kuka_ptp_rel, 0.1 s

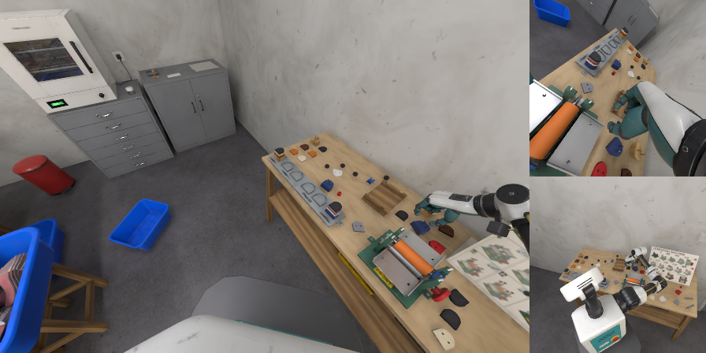R joints 14 58 92 81 -78 -43, 450 -460 193, 0 -3 -100, 70 71 -2, 17, tips 15 24 125, 15 69 126, 7 44 74, -10 41 66, -21 39 60. Torso joints 427. Base. Camera 69 9 727, 65 13 -75, 19 -98 0

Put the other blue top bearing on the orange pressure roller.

PTP_REL {A1 -0.08, A2 0.07, A3 0.14, A4 0.03, A5 0.06, A6 0.09}
GRIP(16.6)
SET_base({forward 22.0, left 1.6, turn_left 0.45})
